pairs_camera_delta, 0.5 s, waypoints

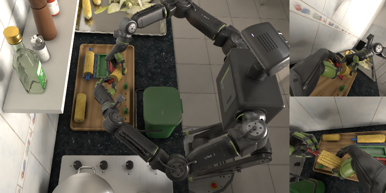R -125 -106 1303, 26 95 17, -91 18 37, 39, tips 14 20 124, 23 73 125, 6 74 125, -10 43 56, -22 42 51. L -146 -63 1217, 31 -52 80, 87 50 -1, 7, tips 16 -38 122, 23 -59 124, 6 -62 124, -10 -40 60, -21 -40 54. Base. Camera 1227, 7 -51 -86

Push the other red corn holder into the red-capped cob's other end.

R: position x=+0 y=+0 z=-1 rotation rx=-0.1 ry=-0.1 rz=+0.0 grip=-15 thumb thumb_x=+4 thumb_y=+32 thumb_z=-10 index index_x=-2 index_y=-18 index_z=-4 middle middle_x=-1 middle_y=-15 middle_z=-5 ring ring_x=+0 ring_y=+0 ring_z=+0 little little_x=+1 little_y=-1 little_z=+1 | L: position x=+9 y=-10 z=+33 rotation rx=+0.4 ry=+1.2 rz=+0.5 grip=-7 thumb thumb_x=+0 thumb_y=-22 thumb_z=-10 index index_x=-1 index_y=+10 index_z=-4 middle middle_x=+0 middle_y=+13 middle_z=-6 ring ring_x=+0 ring_y=-1 ring_z=-3 little little_x=+0 little_y=-1 little_z=-3 | base forward=+0 left=+0 turn_left=+0.0
